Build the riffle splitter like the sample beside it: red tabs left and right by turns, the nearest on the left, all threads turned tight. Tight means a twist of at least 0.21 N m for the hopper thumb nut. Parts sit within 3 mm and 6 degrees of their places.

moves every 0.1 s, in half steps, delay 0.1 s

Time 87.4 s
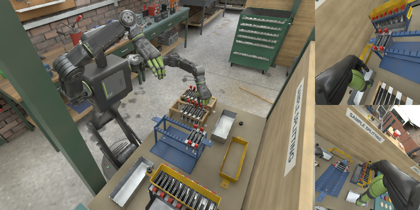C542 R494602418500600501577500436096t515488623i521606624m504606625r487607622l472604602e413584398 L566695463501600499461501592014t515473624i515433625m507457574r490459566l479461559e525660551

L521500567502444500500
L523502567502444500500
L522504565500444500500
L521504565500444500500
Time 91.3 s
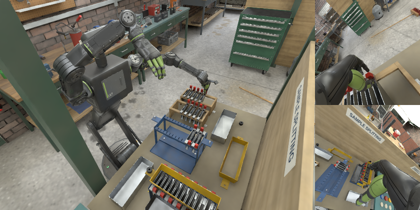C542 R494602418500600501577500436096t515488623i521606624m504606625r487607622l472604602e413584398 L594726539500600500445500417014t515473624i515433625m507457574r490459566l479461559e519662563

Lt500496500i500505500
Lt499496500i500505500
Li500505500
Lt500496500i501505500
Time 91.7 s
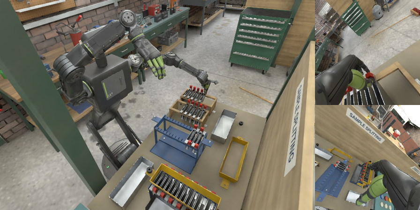C542 R494602418500600501577500436096t515488623i521606624m504606625r487607622l472604602e413584398 L594726539500600500445500417007t515469624i515438626m507457574r490459566l479461559e519662563

Lt500496500i501505500
Lt501498499i501503499
Lt501494498i501507497m500500498r500500498l500500498
Lt501490497i501510496m500500497r500500497
Ll501500497
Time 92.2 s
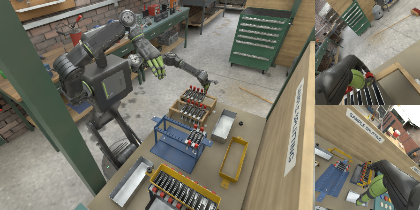C542 R494602418500600501577500436096t515488623i521606624m504606625r487607622l472604602e413584398 L594726539500600500445500417003t515468624i516442626m507457574r490459565l479461559e519662563

Lm500500497r500500497
L496496501m500500497r500500497l501499497
Lm500500497
Lm500500497r500500497l500500498
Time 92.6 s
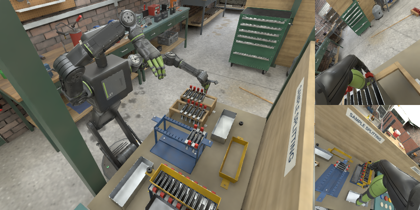C542 R494602418500600501577500436096t515488623i521606624m504606625r487607622l472604602e413584398 L594726539500600500445500417002t515467624i516442625m507456569r490459561l479460555e519662563

L498482500m500500497l500500498
L498456500m500500497r499499497l500500498
L498426498
L496402499t501490497m500500497l500499498
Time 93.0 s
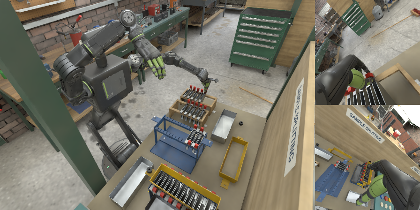C542 R494602418500600501577500436096t515488623i521606624m504606625r487607622l472604602e413584398 L594720539500600500445500417003t515467625i516443625m507456566r490459558l479460553e518661563

L496384499
L498376500t501489497m500499498r500499499e501468504
L495376495500504500500
L488380482500512500500m500499499r500499499l500499499
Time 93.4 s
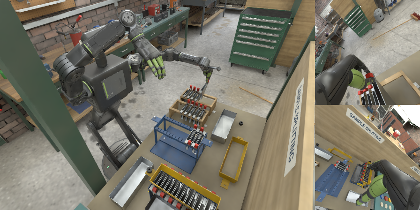C542 R494602418500600501577500436096t515488623i521606624m504606625r487607622l472604602e413584398 L594695539501600500445500417003t515468625i516443625m507456563r490458557l479459551e518655565

L478400461500526500500
L466432437500542500500
L459458422500552500500
L456474419500556500500
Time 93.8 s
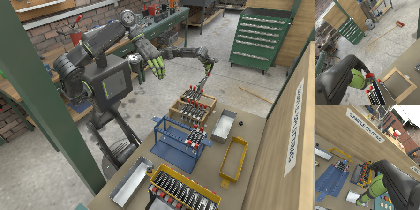C542 R494602418500600501577500436096t515488623i521606624m504606625r487607622l472604602e413584398 L589677529501600500426501433004t515468625i516443625m507455563r490458556l478458551e519651565

L456480419498556500500
L458482418498554500500
L458482418498556500500
L456482419498556500500
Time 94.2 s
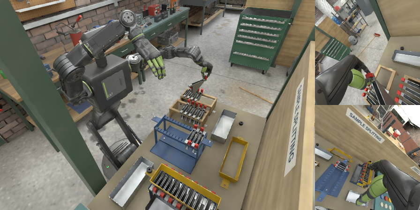C542 R494602418500600501577500436096t515488623i521606624m504606625r487607622l472604602e413584398 L580673511502600500405501469004t515468625i516443625m507455563r490458556l478458551e518650566

L456482419500556500500e508496488
L456482419500556502500e511496484
L456482417498554502500e513498481
L458484418498554500500e515506473
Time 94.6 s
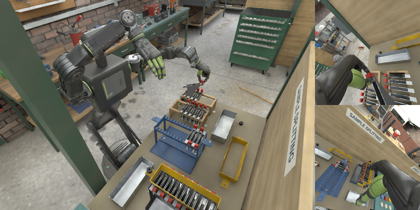C542 R494602418500600501577500436096t515488623i521606624m504606625r487607622l472604602e413584398 L571670493501600500401501512004t515468625i516443625m507455563r490458556l478458551e520650563

L458486418498556500500e515506473
L456488419498556500500
L456488419500554500500
L456490419500554500500t501488496i501507498r500499499
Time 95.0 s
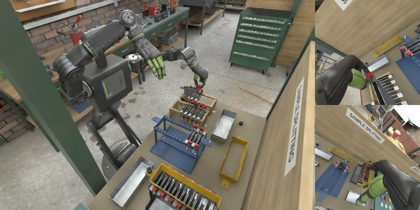C542 R494602418500600501577500436096t515488623i521606624m504606625r487607622l472604602e413584398 L562668475501600499415501552004t515468625i516443625m507455563r490458556l478458551e524651557

L458490418498556500500
L458492418498556500500
L456492419500554500500
L456494421500554500500
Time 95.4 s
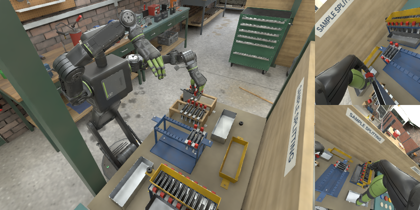C542 R494602418500600501577500436096t515488623i521606624m504606625r487607622l472604602e413584398 L553666456501600499444501583003t515467624i516442625m507455563r490457555l478458550e528653545

L456496421500556500500e514504434
L456498419500556500500e511502431
L456496419500556500500e509498419
L456496419500554500500
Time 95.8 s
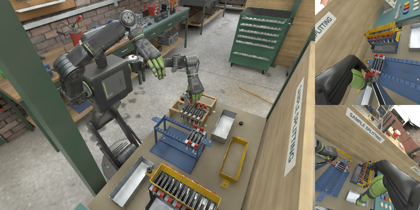C542 R494602418500600501577500436096t515488623i521606624m504606625r487607622l472604602e413584399 L544666438501600499483501599003t515467624i516442625m507455563r490457555l478458550e531654530

L456498419500554500500
L456498419500556500500
L456500419500556500500
L458502420500554498500
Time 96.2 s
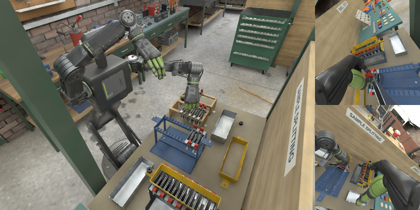C542 R494602418500600501577500436096t515488623i521606624m504606625r487607622l472604602e413584399 L535666420500600500525500597003t515467624i516442625m507455563r490457555l478458550e531653510

L465528431500548498500
L474568448498536500500
L486594470498520500500
L498596488e493544495
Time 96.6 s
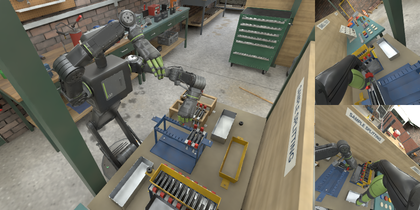C542 R494602418500600501577500436096t515488623i521606624m504606625r487607622l472604602e413584399 L529677406499600499554501584003t515467624i516442625m507455563r490457555l478458550e527655492

L502580500
L502556502500500498500
L500536500
L498518498
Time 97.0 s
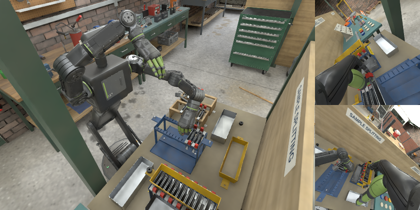C542 R494602418500600501577500436096t515488623i521606624m504606625r487607622l472604602e413584399 L530693405500600499556501583003t515467624i516442625m507455563r490457555l478458550e525663493

L496506501
hold
L498498502
hold
hold
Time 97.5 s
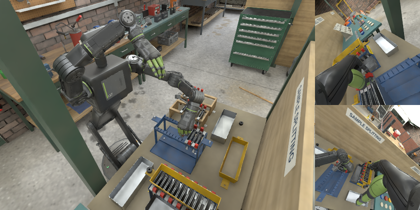C542 R494602418500600501577500436096t515488623i521606624m504606625r487607622l472604602e413584399 L530695405500600499556501583003t515467624i516442625m507455563r490457555l478458550e525665493

hold
L502506498502498502500
L507516495503496504500
L505520495
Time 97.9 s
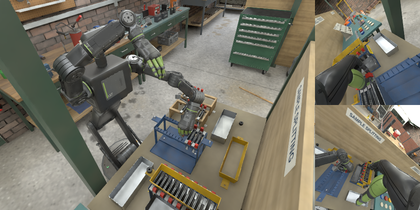C542 R494602418500600501577500436096t515488623i521606624m504606625r487607622l472604602e413584399 L530696405500600499555501584003t515467624i516442625m507455563r490457555l478458550e525665493

L500518498
hold
L496500501
hold
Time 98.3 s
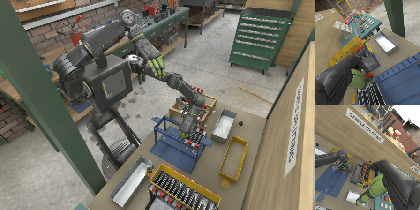C542 R494602418500600501577500436096t515488623i521606624m504606625r487607622l472604602e413584399 L531700404498600500554501584003t515467624i516442625m507455563r490457555l478458550e524667492

hold
hold
hold
hold
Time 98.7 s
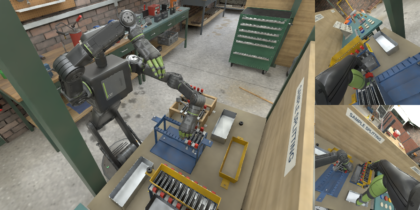C542 R494602418500600501577500436096t515488623i521606624m504606625r487607622l472604602e413584399 L531700404498600500554501584003t515467624i516442625m507455563r490457555l478458550e524667492

L498500500502498500500
L498504500502498502500
L498506500
L496508501
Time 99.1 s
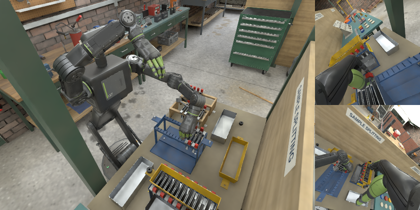C542 R494602418500600501577500436096t515488623i521606624m504606625r487607622l472604602e413584399 L531701404498600501553500585003t515467624i516442625m507455563r490457555l478458550e524667491

L496510501
L498512502
L498516502
L498518500
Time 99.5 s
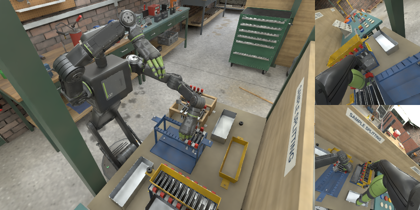C542 R494602418500600501577500436096t515488623i521606624m504606625r487607622l472604602e413584399 L531704404497600501553501585003t515467624i516442625m507455563r490457555l478458550e523668492

L498514500
L496508501t502490497i502509497
hold
hold
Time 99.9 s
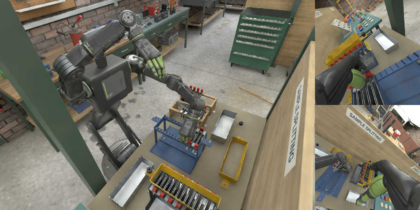C542 R494602418500600501577500436096t515488623i521606624m504606625r487607622l472604602e413584399 L531707404498600501553500585003t515466624i516442626m507455563r490457555l478458550e523670492

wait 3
L498498502
hold
hold
Lt501493498i500507498
Lt500498499i500502499
L498498502502498500500t500501500i500499500
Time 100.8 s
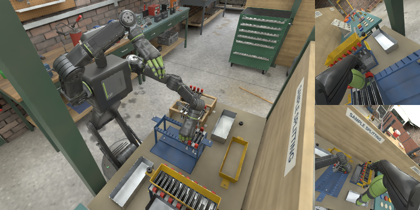C542 R494602418500600501577500436096t515488623i521606624m504606625r487607622l472604602e413584399 L531707404498600501553500585003t515466624i516442626m507455563r490457555l478458550e523670492

L498494502t500503500i500497500
L498472500500500500500t500505500i500495500
L499448504t500508500i499491499m500501505r500502504l500501503
L503434528t500505500i499494500m500501504r500501503
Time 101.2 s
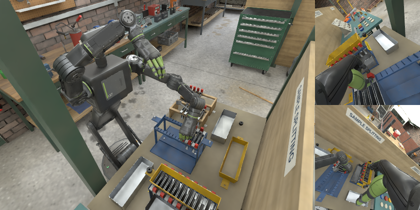C542 R494602418500600501577500436096t515488623i521606624m504606625r487607622l472604602e413584399 L531703404497600501553500585009t515470624i516438626m507455563r490457556l478458550e523669492

L509438557m500501508r500502507l501502506e523478548
L517466588m499501507r500501504l500501503e525494581
L523494610500502500500m500502504e521508600
L525508620500502500500m500500503r500500502l500500502
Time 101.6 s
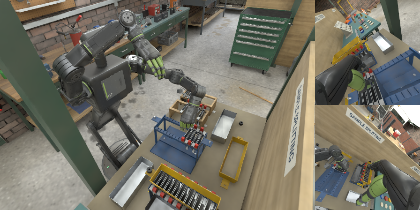C542 R494602418500600501577500436096t515488623i521606624m504606625r487607622l472604602e413584399 L534694419498600501553500585015t515474624i515432626m506457572r490459562l478460556e528665502

L525508620r500500502
L522508618500500500500r500500502
L522508616m499499502r500500502l501500502
L524508616500502500500r500500502
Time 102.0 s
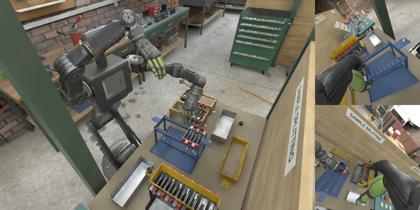C542 R494602419500600501577500436096t515488623i521606624m504606625r487607622l472604602e413584399 L540696445499600500553500585015t515474624i515432626m507457573r490459564l478460558e529668527

L524508616
L524508616
L524508616500500498500
L522508618500502498500e469466585
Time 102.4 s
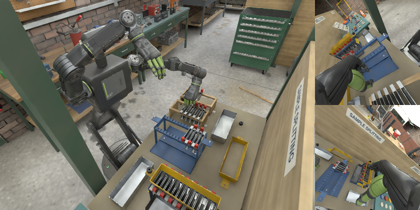C542 R494602419500600501577500436096t515488623i521606624m504606625r487607622l472604602e413584399 L546699471499600500554500584015t515474624i515432626m506456574r490459566l479461559e525667548

L522508616
L524508616
L523514612
L519540598
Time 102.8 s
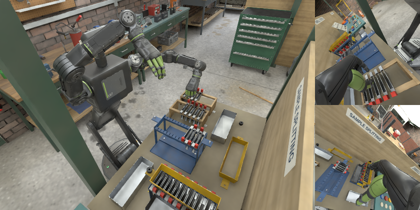C542 R494602419500600501577500436096t515488623i521606624m504606625r487607622l472604602e413584399 L552701497500600500555500584015t515474624i515432626m506456574r490459566l479461559e517659566

L515568577502502498500
L508582541
L501582514
L498564500
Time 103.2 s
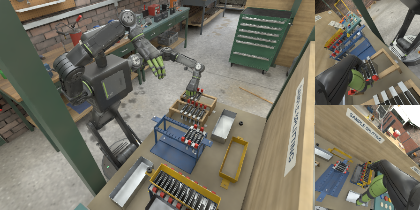C542 R494602419500600501577500436096t515488623i521606624m504606625r487607622l472604602e413584398 L555716511501600500555500583015t515474624i515432626m506456574r490459566l479461559e512657573

L498544498
L496524499
L496512499
hold
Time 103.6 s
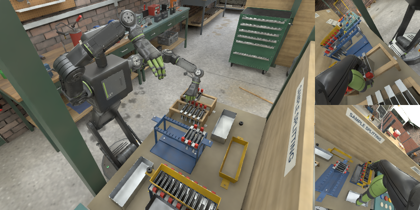C542 R494602418500600501577500436096t515488623i521606624m504606625r487607622l472604602e413584398 L555726511501600500555499583015t515474624i515432626m506456574r490459566l479461559e513660571

hold
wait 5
Lt500496501i500506500
hold
Lt500496500i500506500
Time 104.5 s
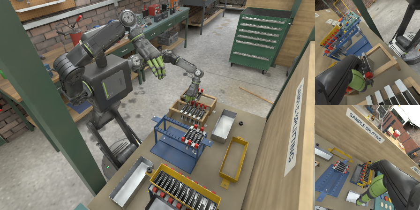C542 R494602418500600501577500436096t515488623i521606624m504606625r487607622l472604602e413584398 L555726510501600500555499583014t515474624i515433626m506456574r490459566l479461559e513661571

Lt500494500i501506500
Lt500494500i501506500
Lt500495500i501506500
Lt500499499i500503499
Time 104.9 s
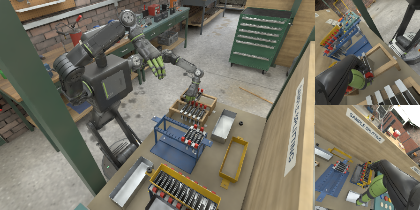C542 R494602418500600501577500436096t515488623i521606624m504606625r487607622l472604602e413584398 L555726510501600500555499583004t515468625i516440626m506456575r490459566l479461559e513661571

L498498498t500494498i500507498m500500499
Lt501490496i501510496m500500497r500500497l500500497
Lt501488496i502510496
Li502511496m500500497r500500497
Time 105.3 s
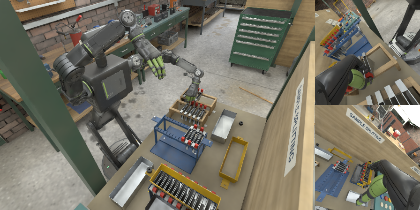C542 R494602418500600501577500436096t515488623i521606624m504606625r487607622l472604602e413584398 L555726510501600500555499583003t515467624i516443626m506456573r490459564l479460558e513661571

Lt501488497m500500497r500500497l501499498
Lt501489497m500500497l501499498
Lm500500497r500500497l501499498
Lm500500497r500500497l500500498
L498482500
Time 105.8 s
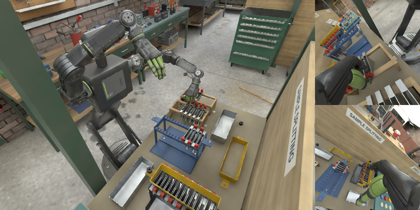C542 R494602418500600501577500436096t515488623i521606624m504606625r487607622l472604602e413584398 L555726510501600500555499583003t515467624i516442626m506456569r490459561l479460555e513661571

L498456500m500500497r500499497l500500498
L496428501
L496404499m500500497l500499498
L498386498
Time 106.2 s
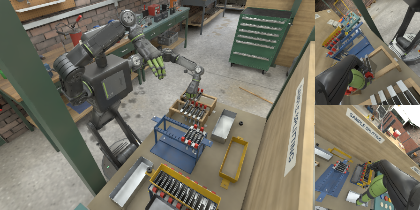C542 R494602418500600501577500436096t515488623i521606624m504606625r487607622l472604602e413584398 L555718510501600500555499583002t515466624i516442626m506455566r490459557l479459552e512658572

L498378498m500500497r499499499
L495378493
L492380477
L488400449e529506462
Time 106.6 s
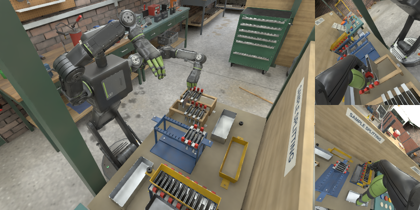C542 R494602418500600501577500436096t515488623i521606624m504606625r487607622l472604602e413584398 L555692510501600500555499583002t515466624i516442626m506455563r490458556l478459551e513653573

L484428415
L480454392
L476470382498500500500
L473476381
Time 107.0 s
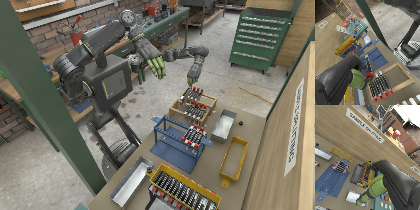C542 R494602418500600501577500436096t515488623i521606624m504606625r487607622l472604602e413584398 L552676494501600501555499583002t515466624i516442626m506455563r490458556l478459551e521656561

L474478383
L476478382
L476478382498500500500
L475480380e518488403
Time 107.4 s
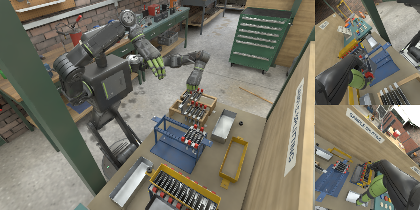C542 R494602418500600501577500436096t515488623i521606624m504606625r487607622l472604602e413584399 L547671467501600500555499583002t515466624i516442626m506455563r490458556l478459551e529659540

L475480380
L480504394
L484546415
L492578447
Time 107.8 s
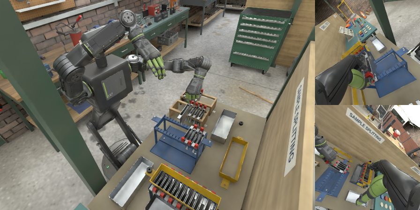C542 R494602418500600501577500436096t515488623i521606624m504606625r487607622l472604602e413584399 L543669442500600500555500583002t515466624i516442626m506455563r490458556l478459551e532657519

L500590478
L501580496
L500556502
L498534500
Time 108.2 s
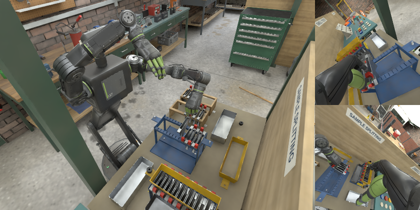C542 R494602418500600501577500436096t515488623i521606624m504606625r487607622l472604602e413584399 L543687434500600500555500583002t515466624i516442626m506455563r490458556l478459551e530665516

L498518498
L496508499
hold
hold
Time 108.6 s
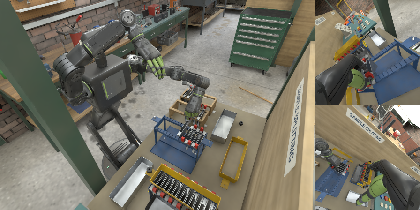C542 R494602418500600501577500436096t515488623i521606624m504606625r487607622l472604602e413584399 L543693434501600499555500583002t515466624i516442626m506455563r490458556l478459551e529668517

hold
L502508500498496500500
L506520499498492500500
L504524499500494500500
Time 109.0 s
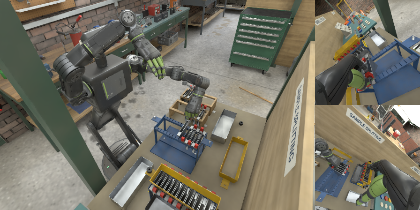C542 R494602418500600501577500436096t515488623i521606624m504606625r487607622l472604602e413584399 L543694434501600499554501584002t515466624i516442626m506455563r490458556l478459551e529668517

L498520500
L496512501
Lt503490498i502512496r500499499
hold
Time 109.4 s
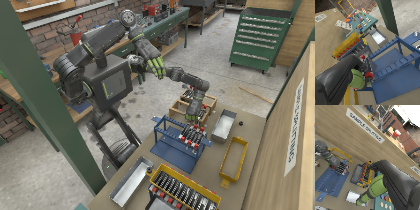C542 R494602418500600501577500436096t515488623i521606624m504606625r487607622l472604602e413584399 L544699434500600499552501585002t515466624i516442626m506455563r490458556l478459551e529671518

hold
hold
hold
hold
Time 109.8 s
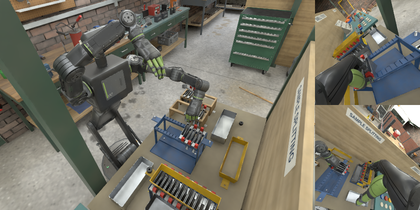C542 R494602418500600501577500436096t515488623i521606624m504606625r487607622l472604602e413584399 L544699434501600499552501585002t516465625i516441626m506455563r490457556l478459551e529671518

L498502498500500498500t501491497
L498508498498502498500
L496512499498502498500
L496514501
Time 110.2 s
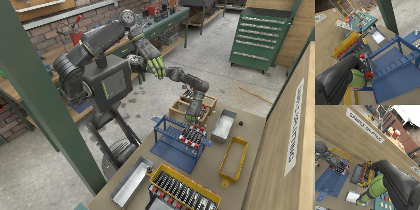C542 R494602418500600501577500436096t515488623i521606624m504606625r487607622l472604602e413584399 L544700434501600498553501585002t516466624i516441626m506455563r490457556l478459551e528671518

L496520501e500502502
L498524500
L498516500
L498510500
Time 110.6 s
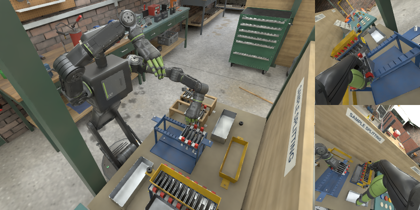C542 R494602418500600501577500436096t515488623i521606624m504606625r487607622l472604602e413584399 L544705434502600498553501585003t516466624i516442626m506455562r490457556l478459551e528672519

hold
hold
hold
L496494499502506500500
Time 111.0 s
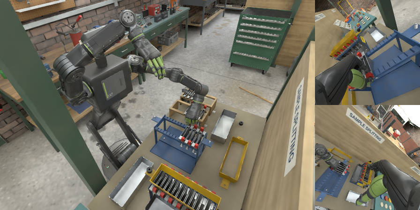C542 R494602418500600501577500436096t515488623i521606624m504606625r487607622l472604602e413584399 L544707434502600498553501585003t516467625i517443626m506455562r490457556l478459551e528673519

L496492499502510500500
L496494499500512500500
L498496502500512500500
L498496502500510500500
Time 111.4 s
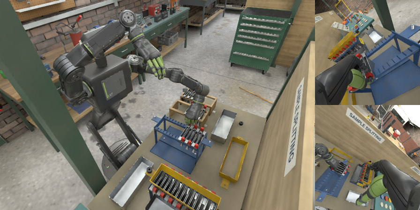C542 R494602418500600501577500436096t515488623i521606624m504606625r487607622l472604602e413584399 L544706433501600498558501582003t516467624i516443626m506455562r490457556l478459551e528673517

L498498500500506500500
L496500501500500498500
L496502501500492498500
hold
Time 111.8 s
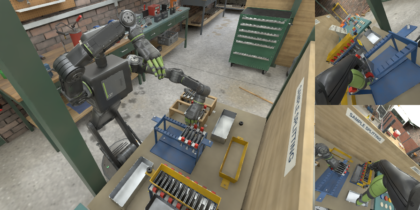C542 R494602418500600501577500436096t515488623i521606624m504606625r487607622l472604602e413584399 L544706433502600498561501579003t517467624i516443626m506455562r490457556l478459551e528673517

L498498500
hold
Lt499489497
Lt500492498i501509497
